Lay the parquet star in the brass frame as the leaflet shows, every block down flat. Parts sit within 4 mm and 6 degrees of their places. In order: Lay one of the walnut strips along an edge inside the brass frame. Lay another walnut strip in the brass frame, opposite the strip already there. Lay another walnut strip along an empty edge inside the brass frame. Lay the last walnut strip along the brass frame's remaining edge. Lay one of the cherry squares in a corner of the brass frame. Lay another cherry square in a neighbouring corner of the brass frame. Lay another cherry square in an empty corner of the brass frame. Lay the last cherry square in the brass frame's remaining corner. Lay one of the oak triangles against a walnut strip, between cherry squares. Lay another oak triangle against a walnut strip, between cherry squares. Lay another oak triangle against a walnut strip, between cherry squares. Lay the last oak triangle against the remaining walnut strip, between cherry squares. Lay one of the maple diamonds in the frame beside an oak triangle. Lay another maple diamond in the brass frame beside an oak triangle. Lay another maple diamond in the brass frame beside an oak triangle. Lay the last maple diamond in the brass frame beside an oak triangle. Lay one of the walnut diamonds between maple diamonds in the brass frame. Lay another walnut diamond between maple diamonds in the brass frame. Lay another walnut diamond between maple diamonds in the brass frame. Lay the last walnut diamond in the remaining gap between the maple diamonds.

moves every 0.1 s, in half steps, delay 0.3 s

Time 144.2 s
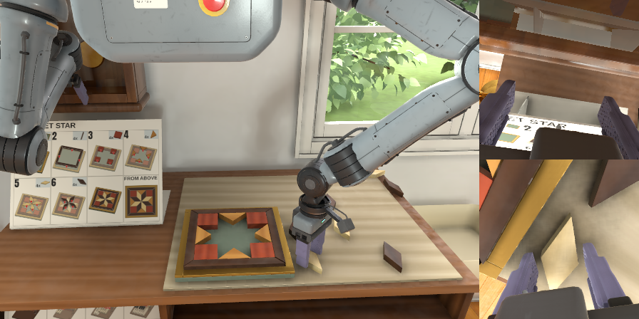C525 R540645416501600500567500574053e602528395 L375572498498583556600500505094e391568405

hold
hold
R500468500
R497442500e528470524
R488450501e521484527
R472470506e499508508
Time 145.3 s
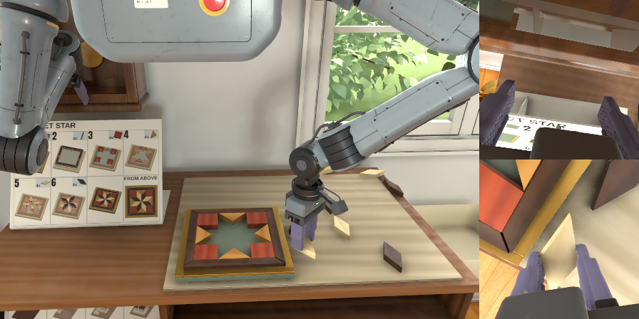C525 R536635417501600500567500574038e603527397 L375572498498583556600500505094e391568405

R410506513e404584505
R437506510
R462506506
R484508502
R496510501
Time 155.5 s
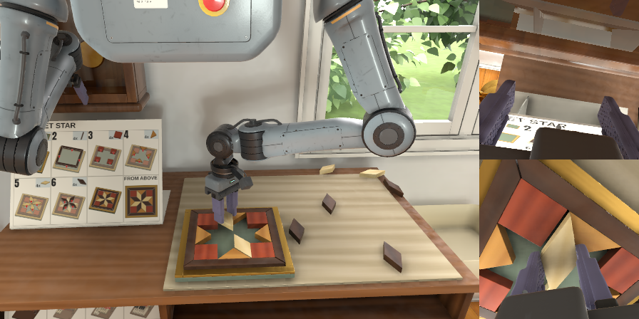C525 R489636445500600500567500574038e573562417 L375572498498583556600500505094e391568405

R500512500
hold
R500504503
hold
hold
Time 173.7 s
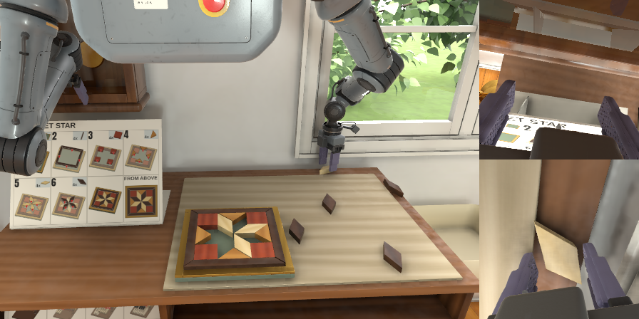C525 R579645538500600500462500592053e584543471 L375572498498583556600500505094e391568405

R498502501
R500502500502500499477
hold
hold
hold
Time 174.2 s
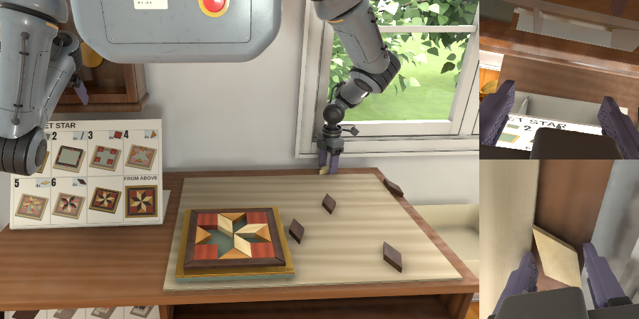C525 R579647538500600500461500592053e583544472 L375572498498583556600500505094e391568405

hold
hold
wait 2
R500480500
R498462494
R490464467
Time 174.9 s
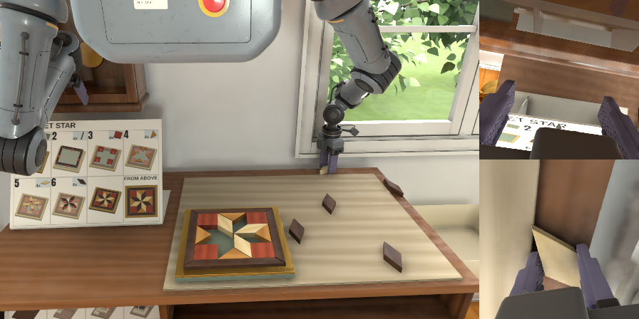C525 R579647538500600500461500592039e583544471 L375572498498583556600500505094e391568405

R478476434
R472490416
R474498422
R485512456
R496524488
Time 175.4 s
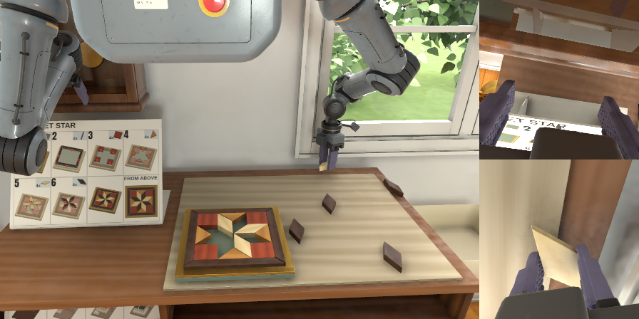C525 R576640528501600501462499592039e590543463 L375572498498583556600500505094e391568405

R498524501
R498518501
R502510499
R502504499500500500513
hold
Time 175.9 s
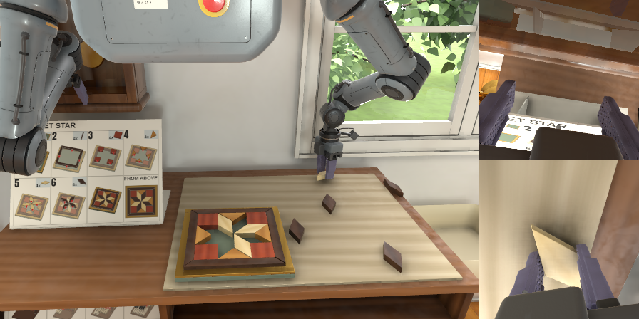C525 R573644520500600500461500592039e594544455 L375571498498583556600500505094e391568405

R498500501
hold
hold
hold
hold
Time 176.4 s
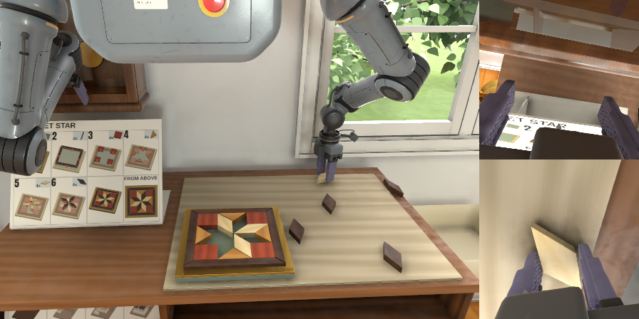C525 R573645520500600500462500592050e593545455 L375572498498583556600500505094e391568405

hold
R500492500
R500482500
R503482500
R502486499
R499486498
R500488500
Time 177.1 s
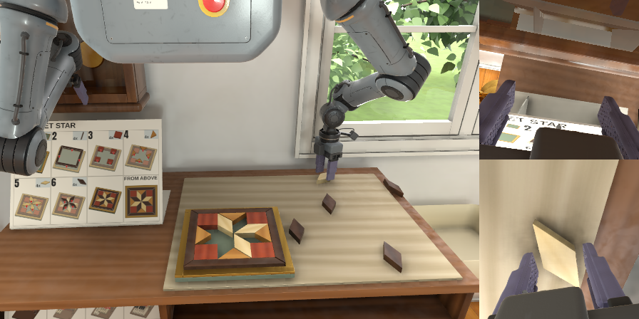C525 R573643520500600500461500592052e594544455 L375572498498583556600500505094e391568405

R500492500
hold
hold
hold
R503512500500504500500
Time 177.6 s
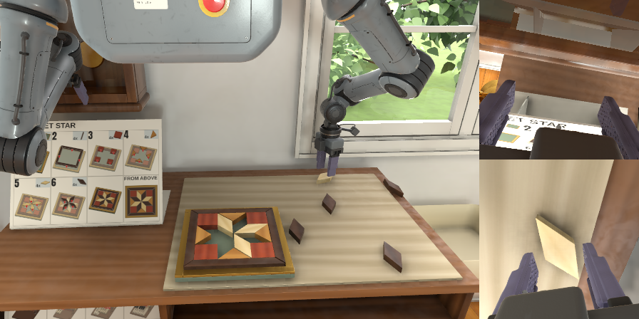C525 R573640520500600500462500592052e595543455 L375572498498583556600500505094e391568405

R504522502500506500500
R500524500498504501500
R500518500
R501512502
R500506500
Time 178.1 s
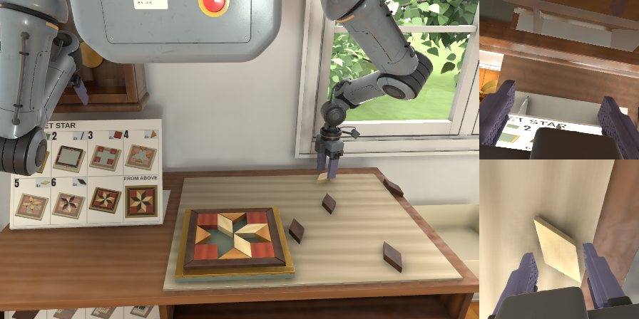C525 R573643520500600500464500593052e594544455 L375572498498583556600500505094e391568405

hold
R500500500502502499477
hold
R502500499500500500500
hold
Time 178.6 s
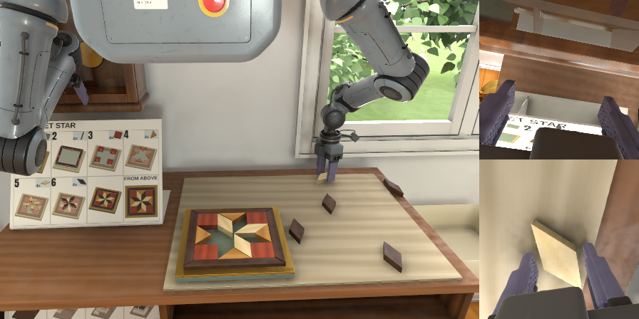C525 R573645520500600500464500593052e593545456 L375572498498583556600500505094e391568405

R500500500
hold
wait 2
R500480500e502498493
R499458498
R492456489
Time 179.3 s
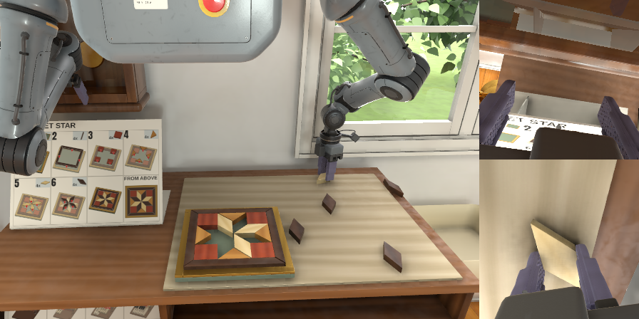C525 R573645520500600500465500594038e593545455 L375572498498583556600500505094e391568405

R477464477500502500500
R456474455498504501500
R440480437498506501500
R425490424500508500500
R415498414500508500500
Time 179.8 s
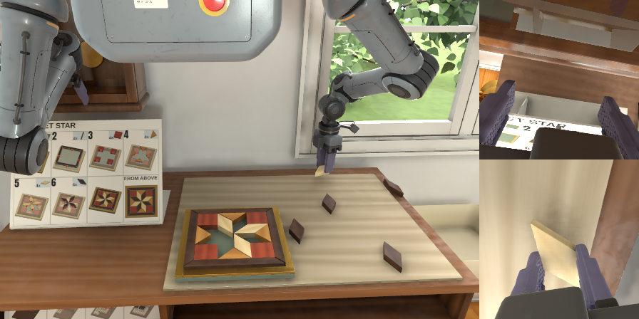C525 R570636517500600501466499594038e596543452 L375572498498583556600500505094e391568405

R410500408498508501500
R410500408498508501500
R410500408500510500500
R410500408500510500500
R408502409500508500500
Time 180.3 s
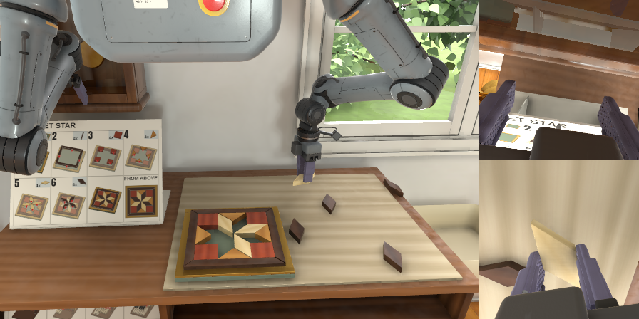C525 R547634494500600500473500596038e597545442 L375572498498583556600500505094e391568405

R410502410500508500500
R411500409498508501500e453540458
R410500408498508501500
R410500408500508500500
R411500409500510500500
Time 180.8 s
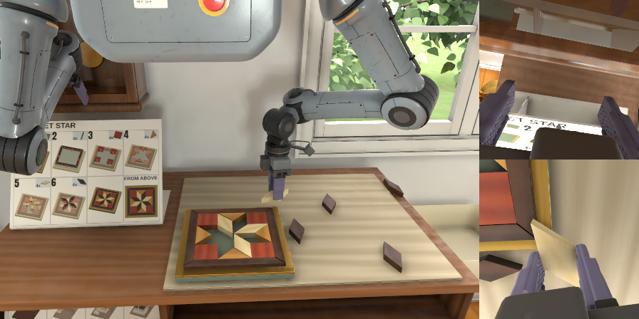C525 R522634468500600500482500598038e589553432 L375572498498583556600500505094e391568405

R411500409500510500500
R412500411500508500500
R421502419498508501500
R434504432498506501500
R453506451498504501500
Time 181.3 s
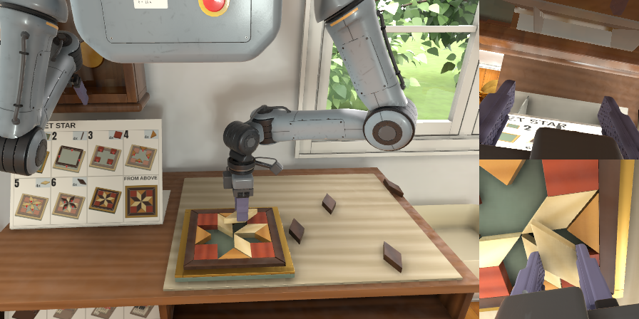C525 R500634445500600500490500599038e577561423 L375572498498583556600500505094e391568405

R470506470
R486508485
R496510495500500500500
hold
hold
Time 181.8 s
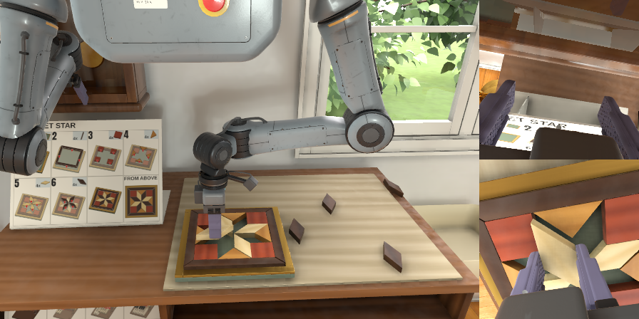C525 R483635428500600500495500600038e568566430 L375572498498583556600500505094e391568405

hold
hold
R501500502
hold
R501500502
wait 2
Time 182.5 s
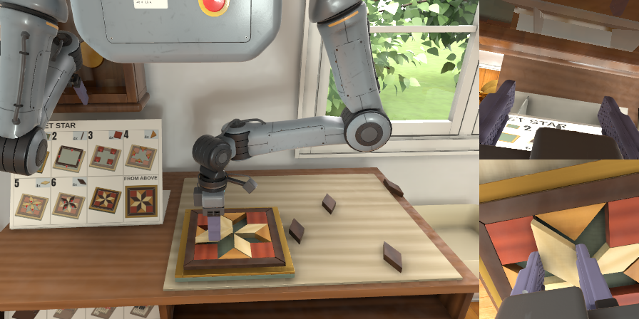C525 R483636428500600500495500600038e567566432 L375572498498583556600500505094e391568405

R500502500500502500500
R500506500
R500510500
R500514500
R500514500
R500510500
R499506498
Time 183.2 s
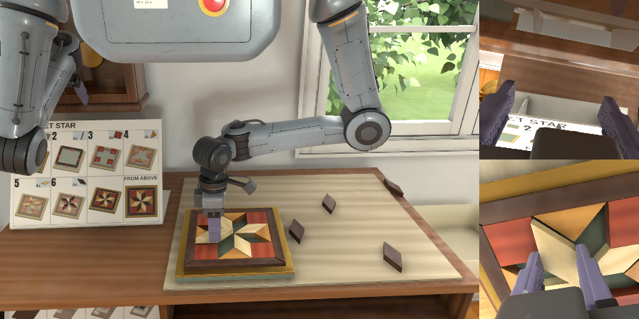C525 R483637428500600500496500600038e567566434 L375572498498583556600500505094e391568405

hold
R499502498
hold
hold
hold
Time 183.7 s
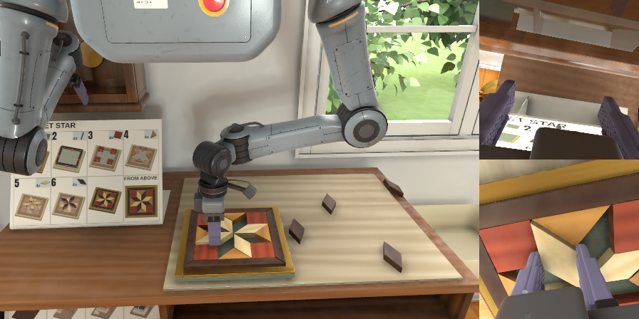C525 R483640428500600500496500600038e567566438 L375572498498583556600500505094e391568405

R500500500502500499510
R500500500502500499506
hold
hold
hold
hold
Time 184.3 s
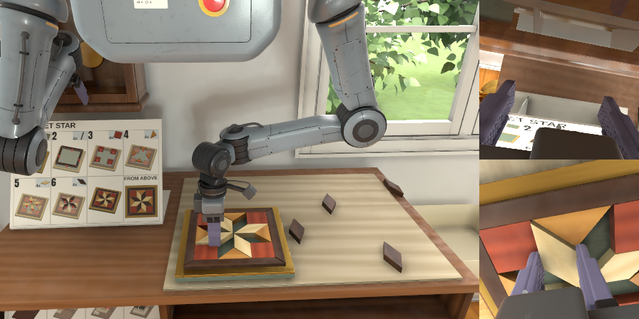C525 R483640428500600500496500600038e566566438 L375572498498583556600500505094e391568405

hold
hold
R498490501
R501482502500502500500
R514482505500506500500
R529484515500512500509
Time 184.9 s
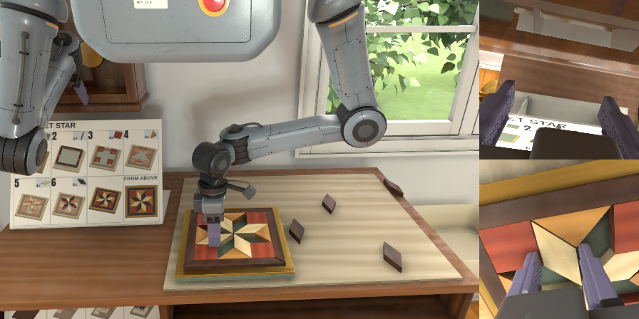C525 R483640428500600500496500600044e566566438 L375572498498583556600500505094e391568405

R551486531500522500500
R573490543500532500500
R591494554500540500500e576454485
R603498563500546500500e579446485
R608500566500548500500e573444480
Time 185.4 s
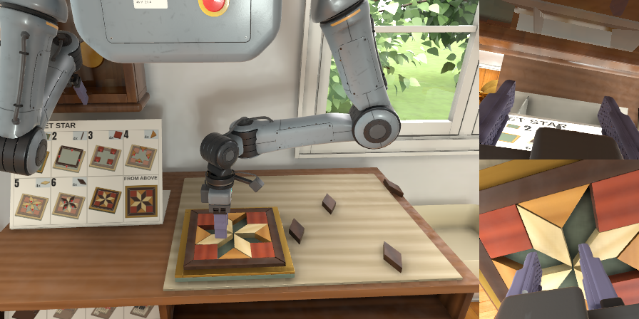C525 R489635432500600500506500600044e574564431 L375571498498583556600500505094e391568405

R608500563500548500500
R607500565500548500500
R607500565500548500500
R607500565502548499500
R608500563502548499500
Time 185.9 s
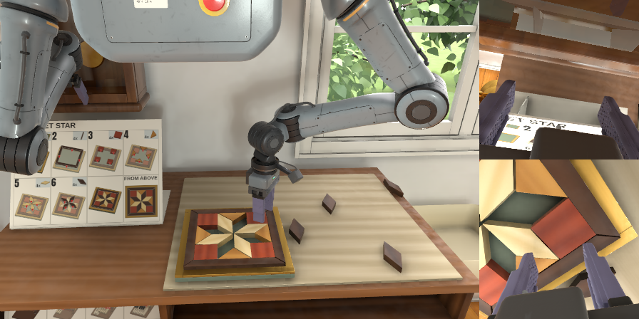C525 R517635448500600500547500588053e593549426 L375572498498583556600500505094e391568406

R607500565500548500500
R606502563500548500500
R593510557500544500500
R578518546500536500500
R555522533500524500500e504492509
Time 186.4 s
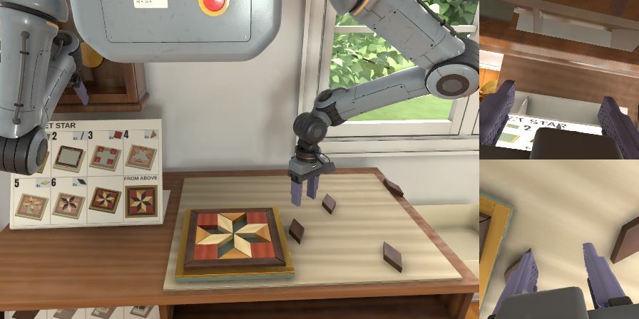C525 R547635466500600500582500557053e606534427 L375572498498583556600500505094e391568405

R536522521500516500500e500500507
R518514511
hold
R500500500502500499500
hold
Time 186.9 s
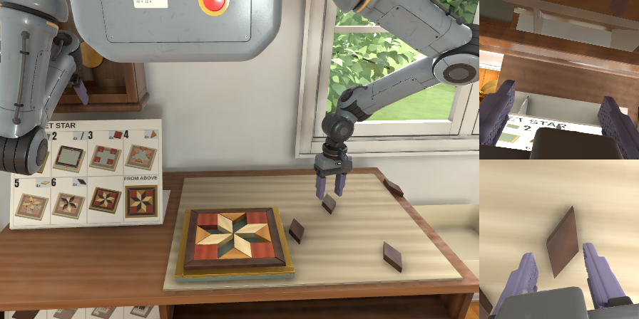C525 R566639478500600500595500530053e609529430 L375572498498583556600500505094e391568405

hold
hold
hold
R499510498
R498522497498500501500
R496524498
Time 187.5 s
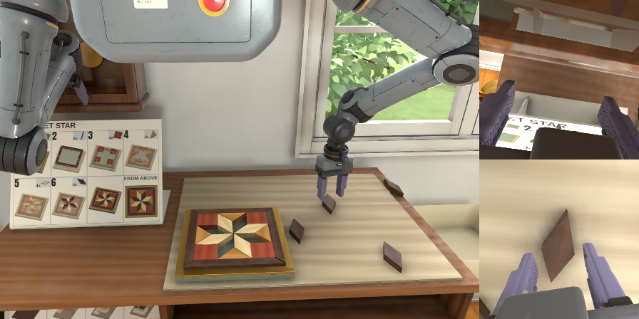C525 R567640478500600501596500529053e609529430 L375572498498583556600500505094e391568405

R498518501
R501512502
hold
hold
R500500500500500500477
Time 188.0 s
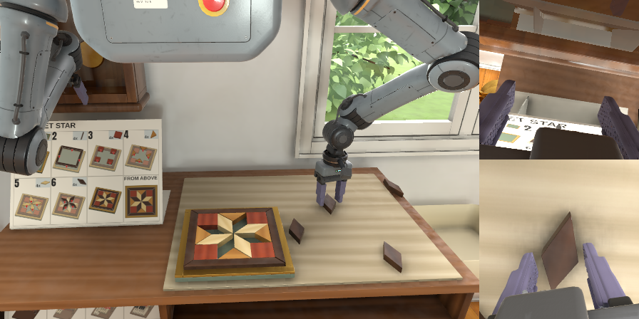C525 R567645478500600500596500529053e607532429 L375572498498583556600500505094e391568405

hold
hold
hold
hold
hold
hold
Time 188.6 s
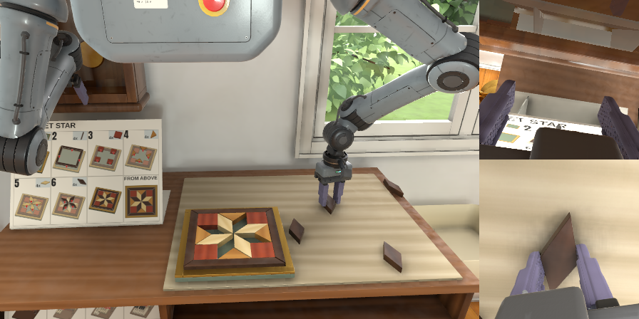C525 R567645478500600500596500529038e607533429 L375572498498583556600500505094e391568405

hold
R500478500
R497458500
R491456494
R475464487500502500500
R452474476500506500500
R430480468500508500500
R414490460500508500500
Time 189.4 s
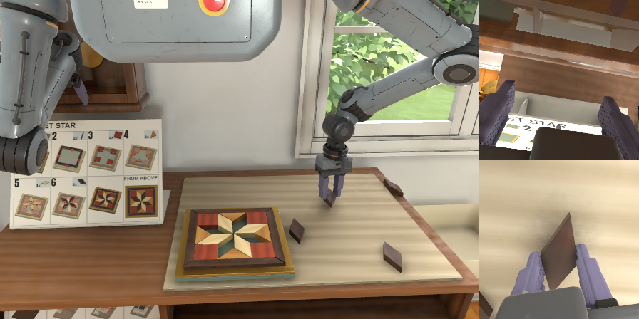C525 R566638477500600500596500529038e610529430 L375572498498583556600500505094e391568405

R404498452500510500500
R398500452500510500500
R398500452499510498500
R399500453498510501500
R399500453498512501500
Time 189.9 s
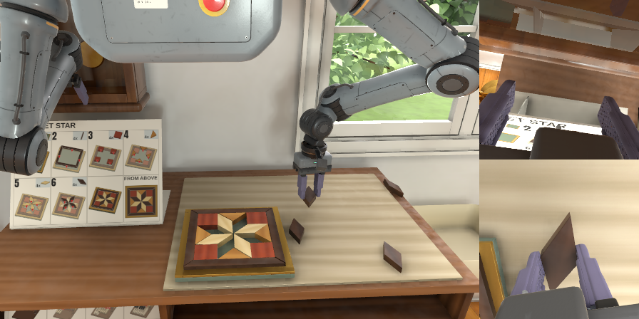C525 R546634468500600500598500522038e605536427 L375572498498583556600500505094e391568405

R400500450500512500500
R401502452500510500500
R412504456500508500500
R425504464500508500500
R448504474500506500500
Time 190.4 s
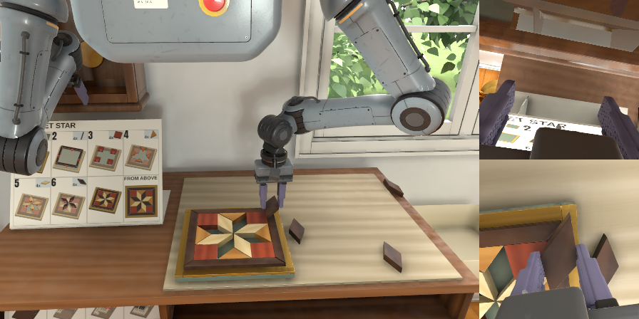C525 R518634454500600500599500511038e588554420 L375572498498583556600500505094e391568405

R466504485
R485506494
R496510498
hold
R501502502500502500500
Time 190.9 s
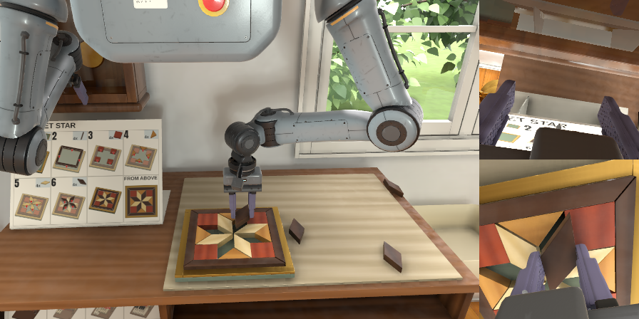C525 R500635446500600500600500505038e577561420 L375572498498583556600500505094e391568405

hold
hold
R499502498
R496506498
R496510498e509500536
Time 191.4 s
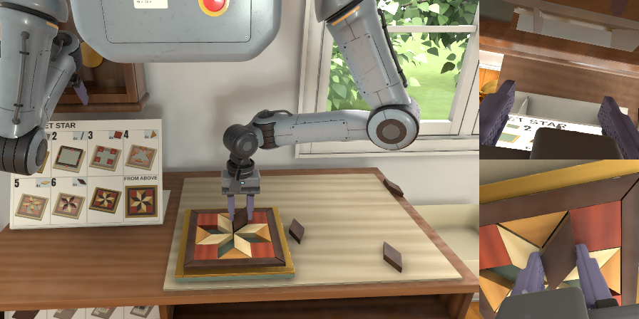C525 R499636445500600500600500505038e578561422 L375572498498583556600500505094e391568405

R500512500501502502500e512496539
R502512503e508496524
R502512499
R499508496
hold
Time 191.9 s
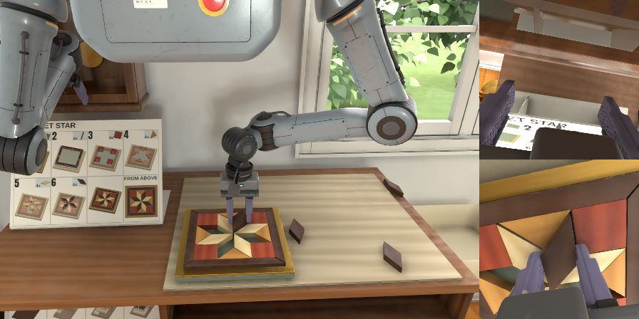C525 R499638445500600501600500504038e579560428 L375571498498583556600500505094e391568405

hold
R500500500
hold
hold
R500500500500500500510
R500500500500500500506
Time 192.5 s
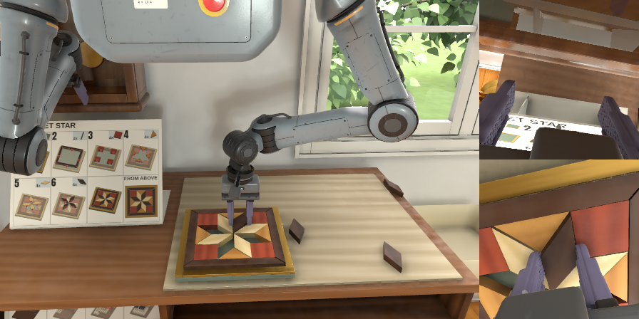C525 R499640445500600500600500504038e580560431 L375572498498583556600500505094e391568405

hold
hold
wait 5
R500492500
R503484500500498500500
R519480498500494500500
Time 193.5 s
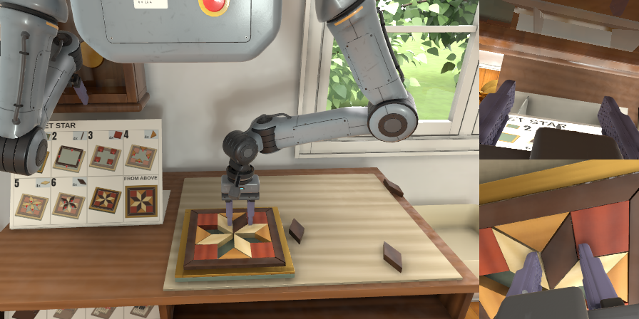C525 R499640445500600500600500504044e580560431 L375572498498583556600500505094e391568405

R543482497500488500509
R582486496500476500500
R614492494499468498500
R626504495499466498500
R620516492500466500500e588390536
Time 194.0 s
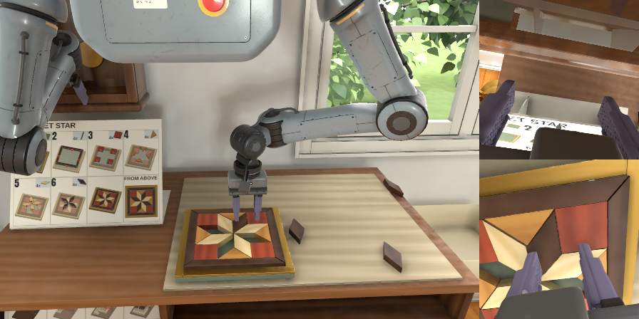C525 R505636445499600500599501511044e584557427 L375571498498583556600500505094e391568405

R592522496501474502500
R559522498501484502500
R526514498500492500500
hold
hold
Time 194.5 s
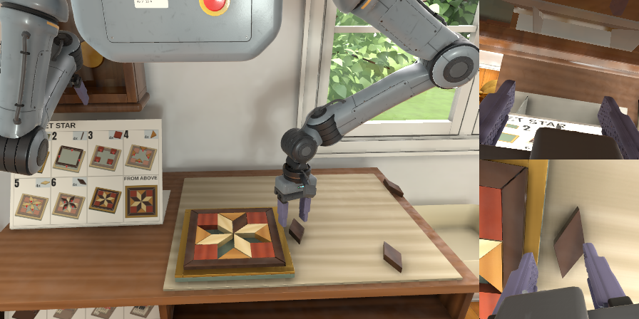C525 R535639443500600500592500539053e607532437 L375572498498583556600500505094e391568405

hold
hold
hold
R499502498
R498502497
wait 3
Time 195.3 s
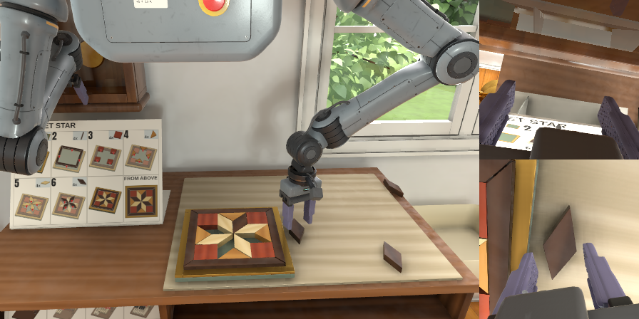C525 R537640443500600500591500541053e608530436 L375572498498583556600500505094e391568405

R503504500500500500492
R506510501
R504512499
R503512500
R500514500
R500516500
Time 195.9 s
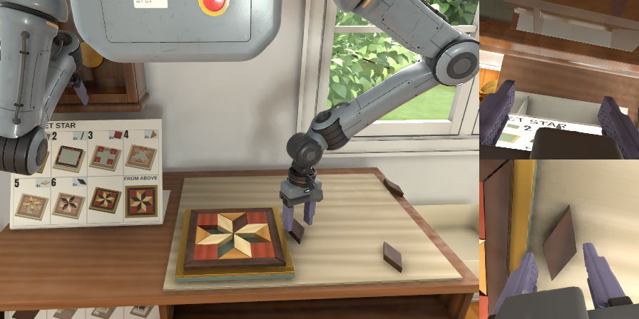C525 R538641443500600500591500540051e608531436 L375572498498583556600500505094e391568405

R500512500
R500506500
hold
hold
hold
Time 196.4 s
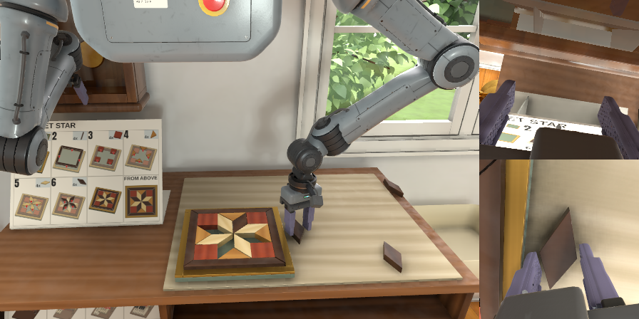C525 R538645443500600500591500541045e607533436 L375572498498583556600500505094e391568405

hold
hold
R501500502
hold
hold
hold
R500500500500500500485
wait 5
